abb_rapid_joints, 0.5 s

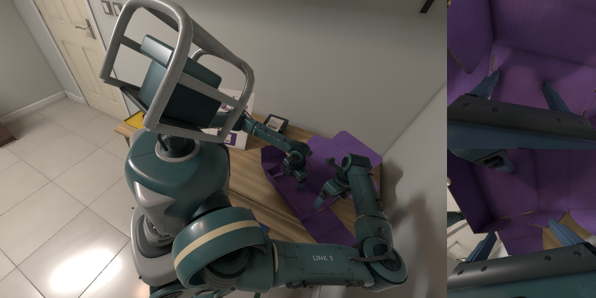R joints 83 26 -88 77 85 -88 -42, 532 -127 104, -2 1 -100, 100 6 -2, 110. L joints 66 16 -81 79 60 -84 64, 520 46 16, 16 1 -99, 4 -100 0, 89. Torso joints 323. Base. Camera -11 -340 776, 29 65 -71, 92 -38 3
T_ROB_R: MoveAbsJ [82.9,26.2,-87.8,77.2,85.3,-88.3,-42.4], vmax, fine, tool0;
T_ROB_R: g_MoveTo 110.0;
T_ROB_L: MoveAbsJ [66.5,16.4,-81.0,78.8,59.5,-83.6,64.3], vmax, fine, tool0;
T_ROB_L: g_MoveTo 89.2;
Set_torso [323.3];
Set_base [0.0,0.0,0.0];

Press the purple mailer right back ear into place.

T_ROB_R: MoveAbsJ [80.7,28.7,-88.7,82.5,82.5,-85.6,-39.2], vmax, fine, tool0;
T_ROB_R: g_MoveTo 89.0;
T_ROB_L: MoveAbsJ [65.2,16.2,-81.6,77.2,59.6,-82.6,64.1], vmax, fine, tool0;
T_ROB_L: g_MoveTo 89.7;
Set_torso [321.7];
Set_base [0.0,0.1,0.0];
